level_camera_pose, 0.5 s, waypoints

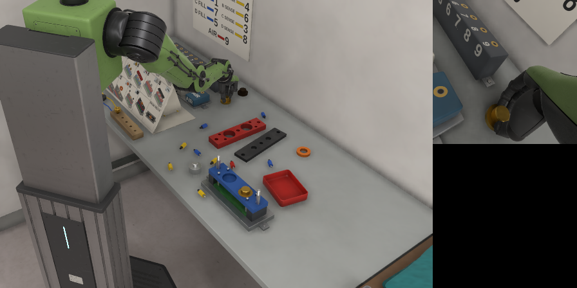R 63 1061 1728, 1 100 3, 42 -3 91, 22, tips 15 28 124, 24 66 125, 6 64 124, -10 41 59. Base. Camera 1085, 1 60 80, 100 -2 0
R516765682501600503542497591022t500500500i500500500m500500500r500500500 B500500500

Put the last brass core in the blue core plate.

R516762682502600503542497591007t502514496i499491498m500495498r500501498 B500500499
